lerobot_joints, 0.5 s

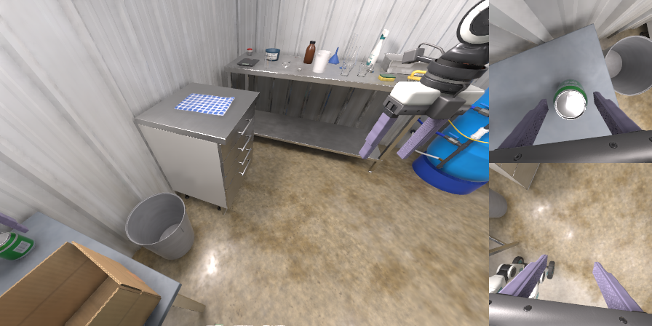R joints 87 59 -63 94 90 -114 35, 460 -359 1083, 0 0 -100, 0 -100 0, 90. L joints 54 79 -71 42 98 -74 18, 324 743 840, 0 0 -100, 84 -54 0, 90. Torso joints 393. Base. Head 0 46. Camera 151 0 1364, 70 0 -72, 0 -100 0
{"right_j1.pos": 87.1, "right_j2.pos": 59.2, "right_j3.pos": -63.1, "right_j4.pos": 94.1, "right_j5.pos": 90.4, "right_j6.pos": -114.3, "right_j7.pos": 34.5, "right_grip.pos": 70, "left_j1.pos": 54.1, "left_j2.pos": 79.2, "left_j3.pos": -71.4, "left_j4.pos": 41.7, "left_j5.pos": 98.3, "left_j6.pos": -74.3, "left_j7.pos": 17.7, "left_grip.pos": 70, "t1.pos": 393.2, "forward.pos": 0.0, "left.pos": 0.0, "turn_left.pos": 0.0, "pan.pos": -0.1, "tilt.pos": 45.7}

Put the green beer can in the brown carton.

{"right_j1.pos": 87.1, "right_j2.pos": 59.2, "right_j3.pos": -63.1, "right_j4.pos": 94.1, "right_j5.pos": 90.4, "right_j6.pos": -114.3, "right_j7.pos": 34.5, "right_grip.pos": 70, "left_j1.pos": 54.4, "left_j2.pos": 79.4, "left_j3.pos": -71.3, "left_j4.pos": 42.0, "left_j5.pos": 98.0, "left_j6.pos": -74.6, "left_j7.pos": 18.0, "left_grip.pos": 45, "t1.pos": 393.2, "forward.pos": -0.2, "left.pos": 0.0, "turn_left.pos": 0.0, "pan.pos": 0.0, "tilt.pos": 45.7}
